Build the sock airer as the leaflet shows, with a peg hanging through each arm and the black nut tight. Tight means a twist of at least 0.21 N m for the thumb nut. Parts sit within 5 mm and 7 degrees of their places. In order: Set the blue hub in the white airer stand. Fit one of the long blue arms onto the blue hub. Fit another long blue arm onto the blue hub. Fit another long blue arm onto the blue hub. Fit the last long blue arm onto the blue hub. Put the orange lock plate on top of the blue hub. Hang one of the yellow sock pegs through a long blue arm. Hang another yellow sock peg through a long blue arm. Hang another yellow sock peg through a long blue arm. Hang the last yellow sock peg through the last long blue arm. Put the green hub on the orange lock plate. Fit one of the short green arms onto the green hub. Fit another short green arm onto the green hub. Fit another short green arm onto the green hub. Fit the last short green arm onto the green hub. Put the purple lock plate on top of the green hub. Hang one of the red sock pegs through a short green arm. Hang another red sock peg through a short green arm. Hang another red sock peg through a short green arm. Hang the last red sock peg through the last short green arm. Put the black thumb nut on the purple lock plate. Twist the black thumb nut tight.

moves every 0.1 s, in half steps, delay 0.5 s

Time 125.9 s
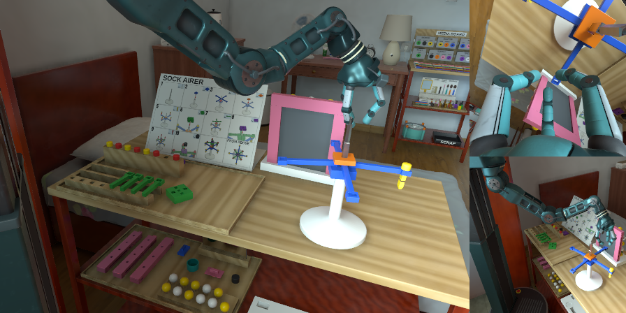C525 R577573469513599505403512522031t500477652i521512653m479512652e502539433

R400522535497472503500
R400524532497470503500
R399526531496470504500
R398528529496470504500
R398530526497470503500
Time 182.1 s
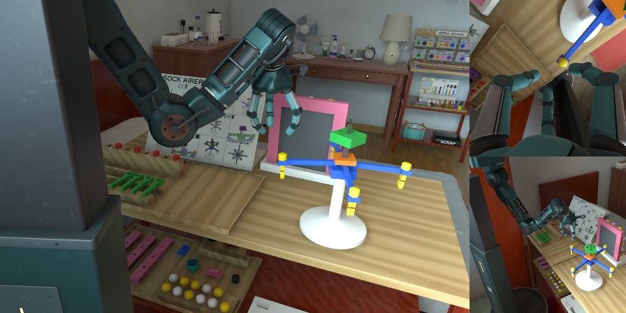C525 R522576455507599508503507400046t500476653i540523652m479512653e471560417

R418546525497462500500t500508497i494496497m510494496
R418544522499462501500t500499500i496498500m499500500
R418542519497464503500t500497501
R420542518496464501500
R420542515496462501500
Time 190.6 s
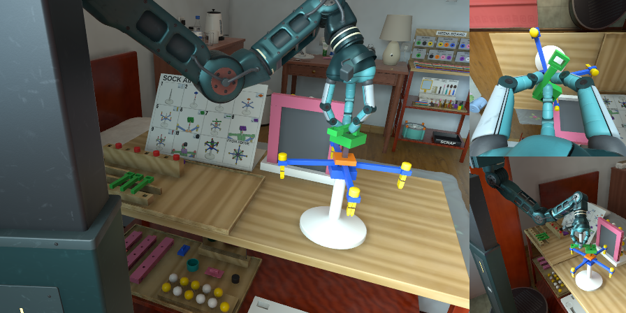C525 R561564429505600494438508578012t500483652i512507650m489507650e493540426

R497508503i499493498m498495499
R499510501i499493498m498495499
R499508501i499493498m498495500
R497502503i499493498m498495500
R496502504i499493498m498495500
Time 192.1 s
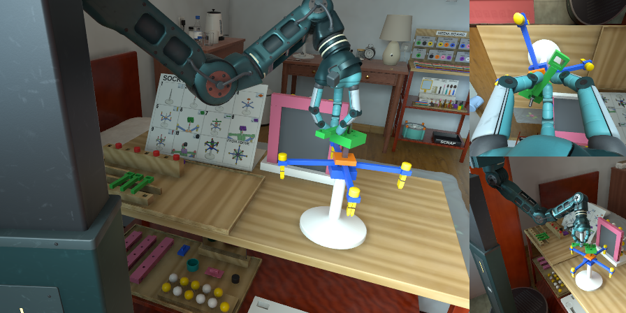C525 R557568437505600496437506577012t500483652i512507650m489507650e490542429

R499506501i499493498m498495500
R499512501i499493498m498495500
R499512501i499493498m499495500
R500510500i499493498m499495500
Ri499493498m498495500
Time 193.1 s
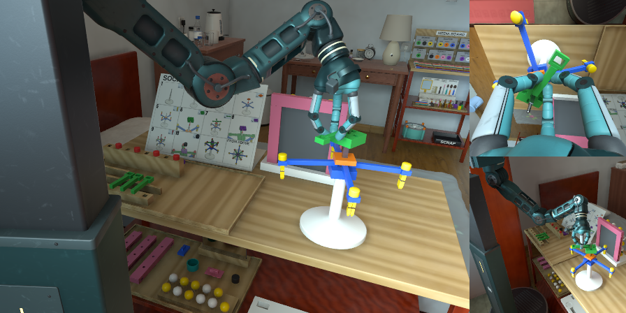C525 R557572437505600496437506577012t500483652i512507650m489506650e489543429

Rt500499500i501500500m499500500
Rt500499500i501501500m499501500
Rt500499499i502501500m498501500
Rt500499499i503502500m497502500
Rt500497499i504502500m496503500
hold
Rt500498500i503502500m497502501
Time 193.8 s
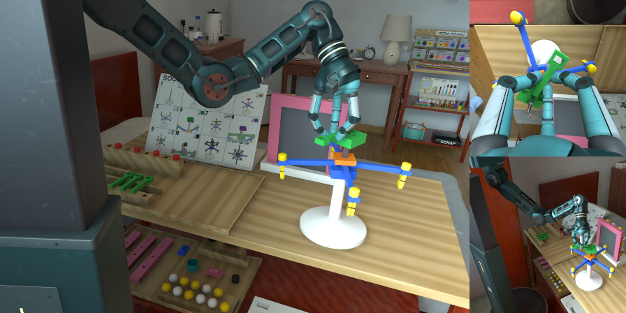C525 R557572437505600496437506577014t500481652i512507651m489506650e489543429

Rt500499501i503502501m496502502
R500496500i503502502m496502502
R499482501
R497468505i502501501m498501501
R485464532500496500500
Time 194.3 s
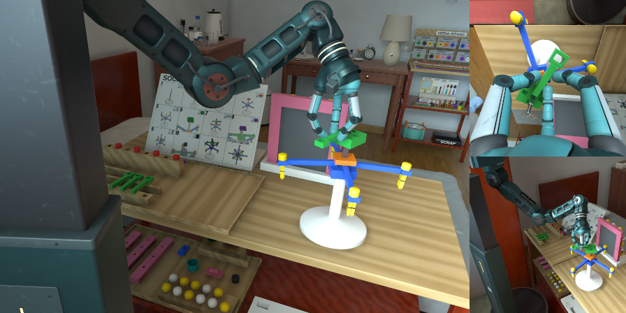C525 R557572437505600496437506577022t500478651i516509651m485509650e489543429

R468468558500490500500
R445488570499482499500
R424510568499474499500
R416522556499468499500
R415524543499464499500
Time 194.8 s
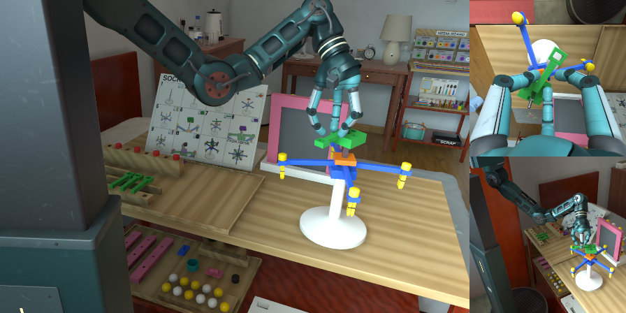C525 R557568437505600496437506577029t500477652i520511652m480511652e490542430

R414528533499464499500
R413532529499464499500
R411536526499462499500
R408536523499462499500
R404538521500462500500
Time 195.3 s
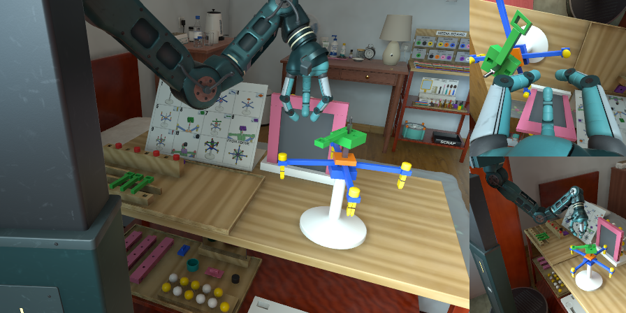C525 R541567454507600496424508564030t500477652i520512653m480512652e479548436

R402540519500464500500
R403542517500464500500
R401542515500464503500
R401542515500464503500
R401544515500466503500
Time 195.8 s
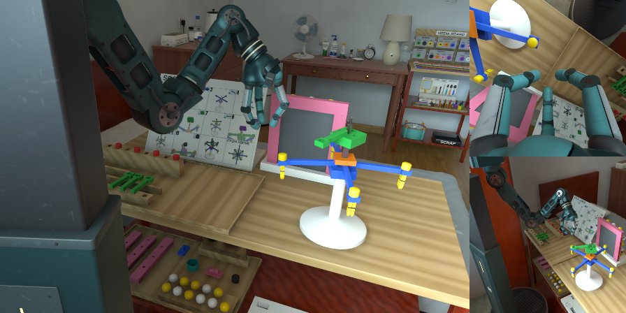C525 R518575461511599497407511534030t500477652i520512653m480512652e459561432

R401546512500466503500
R403546514501466504500
R403546514500468506500
R404548515500470506500
R404550515500470506500
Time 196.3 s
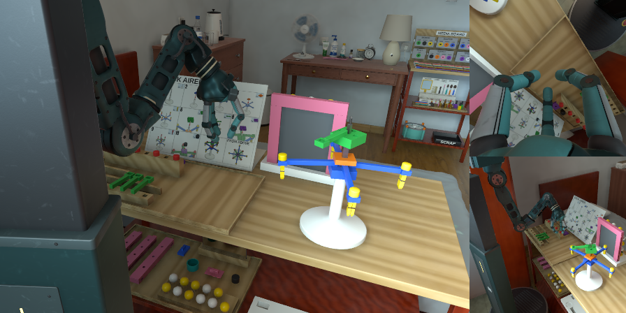C525 R491586466511599500401511501030t500477652i520512653m480512652e440569419

R405550517500470506500
R405550520498472507500
R407552521498474507500
R408554525497474505500
R410552528497476505500
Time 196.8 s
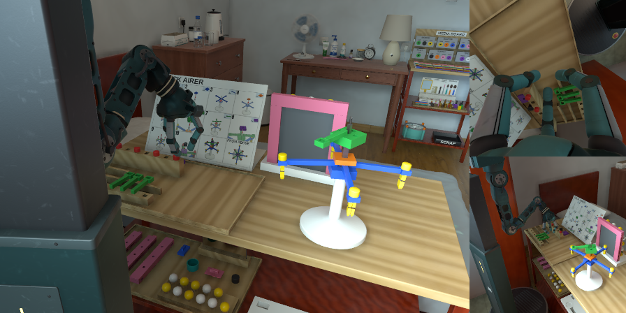C525 R465599470508600503405508471030t500477652i520512653m480512652e432571405

R416550532497480505500
R424548532498486504500
R440540529500492503500
R457530524
R474518515
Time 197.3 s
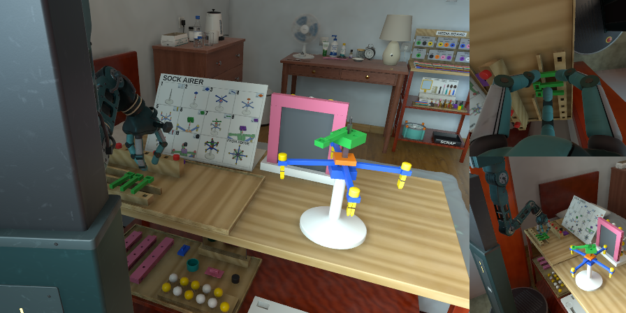C525 R439613475503600502415504447030t500477652i520512653m480512652e432571401

R487510509
R494504505
hold
hold
hold
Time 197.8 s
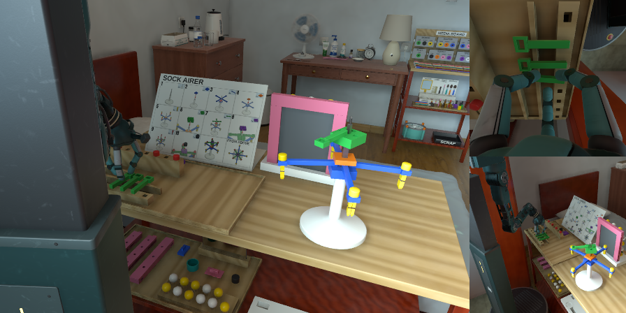C525 R421624483501600500422501437030t500477652i520512653m480512652e429570410

hold
R504504499499508501500
R507510499499516501500
R504516499499514501500
R501522499
R500520500
R500516500
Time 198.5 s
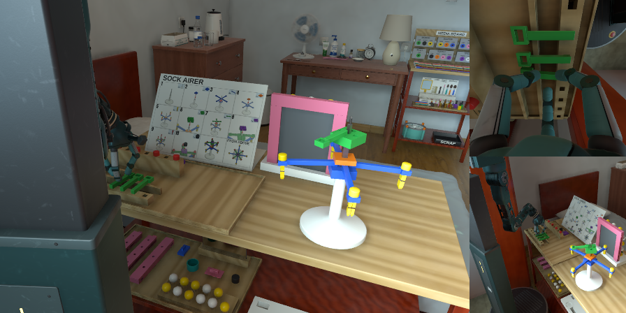C525 R419626484500600500422501437030t500477652i520512653m480512652e428570411

hold
Rt500499500
hold
hold
Rt500503500i496498500m504498500
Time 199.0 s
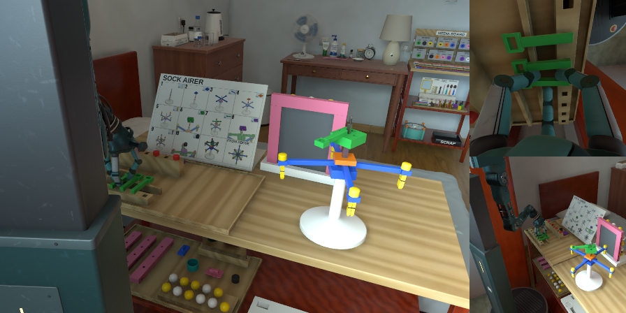C525 R420630484499600499417499444030t500477652i520512653m480512652e428570413

hold
Rt500504500m504498500
Rt500504500i496498500m504497500
hold
Rt500503501i497498501
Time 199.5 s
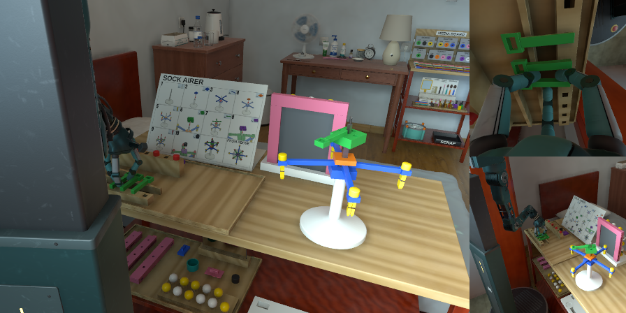C525 R420630484500600500417499444030t500477652i520512652m480512652e428570413

Rt500499500i499500500m502499499
Rt500504498i494496497m508495496
Rt500509495i488493492m514492492
Rt500512495i485491491m517490490
R499500499
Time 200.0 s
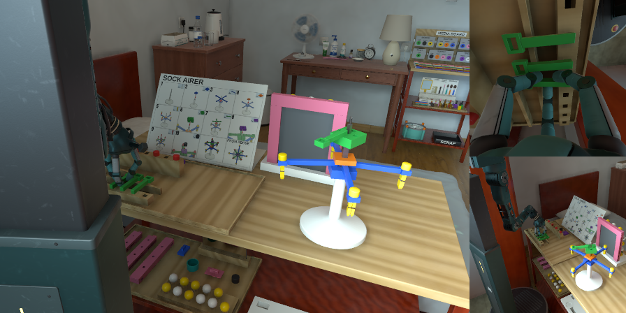C525 R420630484500600500417500444020t500481652i516509652m485509653e428570413

R499490499i488493493
R500478500
R500470500
R500472500
R500476500
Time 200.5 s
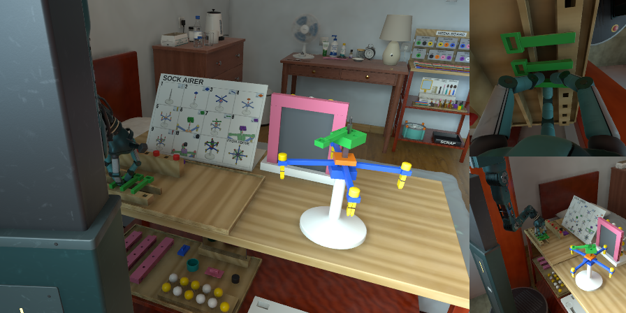C525 R420631484500600500417499444013t500485650i512507650m486508652e428570413

R500482500
R500490500
hold
hold
hold
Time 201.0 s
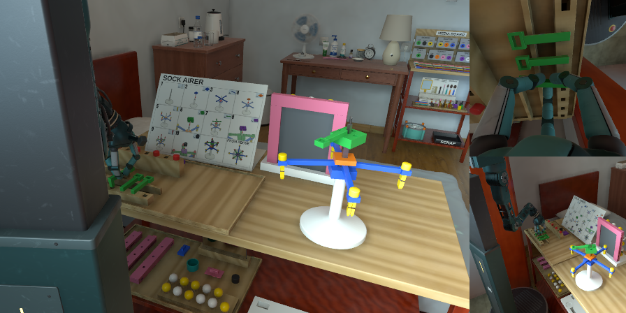C525 R420625484499600499417499444012t500486650i511506650m486508652e428570412

R521484508503506500500
R544470517507514502500
R564464521515534502500
R574464520524554503500
R574468520531568505500
R570476518535574506500
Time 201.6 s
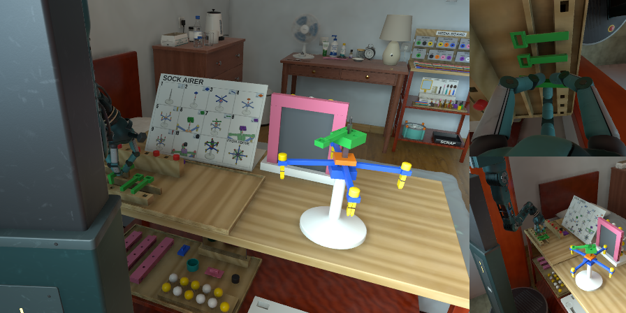C525 R420623484499600499417499444012t500486650i511506650m486508652e428570413

R564482515536576511500
R562486512536576514500
R560486511537576515500
R563488511539576517500
R563492511540574521500
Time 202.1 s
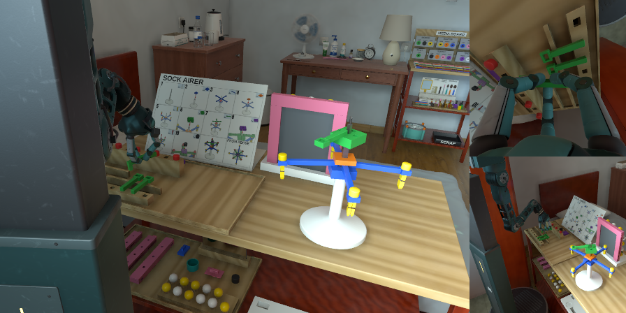C525 R436614490499599517402503479012t500486650i511506650m486508652e430570412

R565492510540572524500
R568492507539570527500
R572492506542568530500
R573492505543568531500
R574492502542566532500
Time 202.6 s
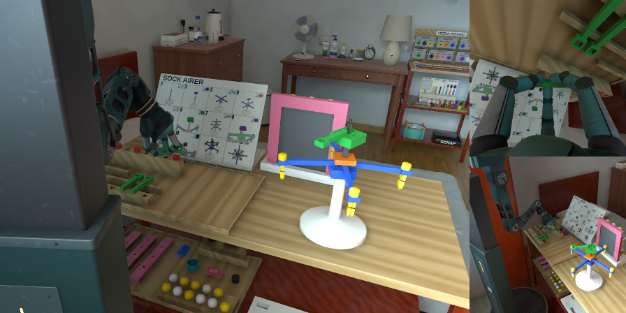C525 R453610494510588547412485546012t500486650i511506650m486508652e431570410

R577490499542564535500
R578488498542564538500
R581484495541564541500
R583480491540562542500
R584476487538562546500
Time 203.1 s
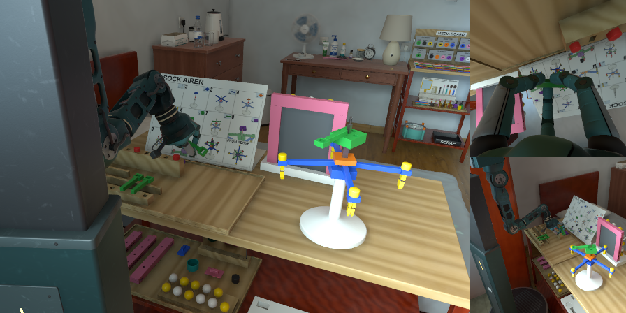C525 R472607496527570566464444574012t500486650i511506650m486508652e433570409

R583472482535560549500
R581466479532560549500
R581462477528560550500
R577458472525560553500
R573454470522562555500
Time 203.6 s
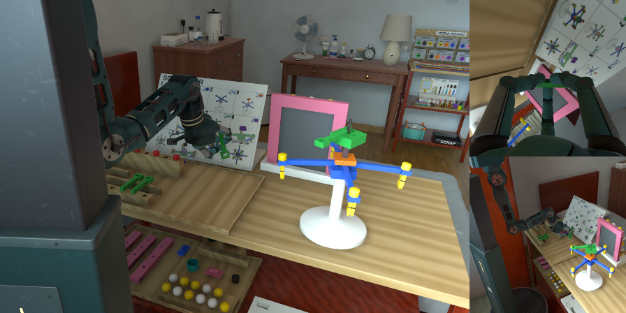C525 R494603495545557569529418549012t500486650i511506650m486508652e437570411

R571450469515564556500
R569448466511564557500
R565448464506564556500
R563448463504564555500
R559448461498566555500
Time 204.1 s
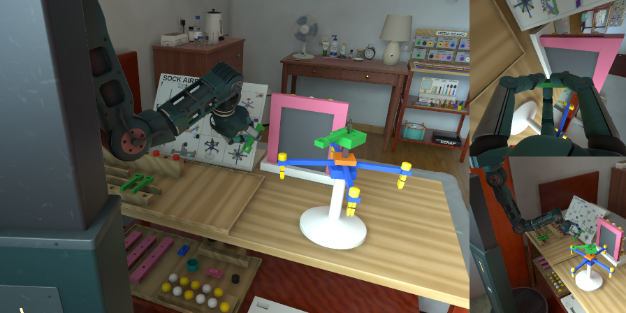C525 R517594489554562557578437494012t500486650i511506650m486508652e449568417

R558448460494568553500
R556450458488568553500
R558452454486566550500
R564452446483560547500
R569456439483552539500
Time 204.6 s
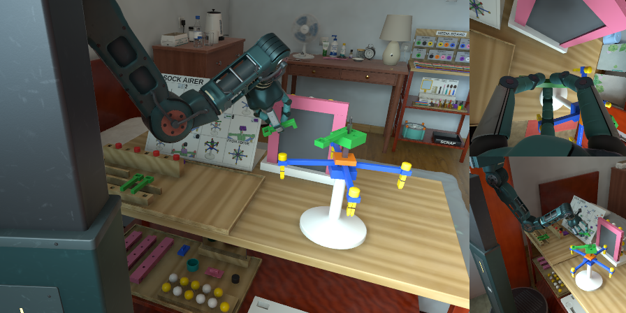C525 R535581479543584534579483440012t500486650i511506650m486508652e470559423

R562470443487534525500
R547488453492518512500
R527498471498508504500
R514502482
R505502493500500500500
